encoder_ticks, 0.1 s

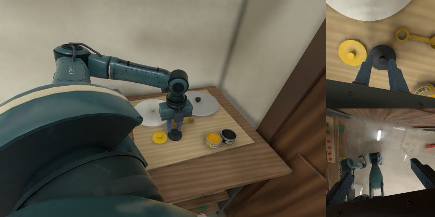R joints 103 62 -76 125 110 -107 66, 338 -239 251, 0 0 -100, 1 -100 0, 110. L joints 89 85 -103 123 82 -80 107, 336 369 49, -1 1 -100, 93 -37 -1, 29. Torso joints 347. Base. Head 55 40. Camera 78 70 484, 43 63 -65, 82 -57 0
3225,2749,1180,3466,3305,829,2804,110,3064,3014,881,3449,2986,1141,3266,29,347,0,0,2048,2678,2507

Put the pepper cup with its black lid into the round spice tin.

3225,2749,1180,3466,3305,829,2804,110,3061,3005,881,3447,2984,1145,3273,29,347,0,0,2048,2678,2507
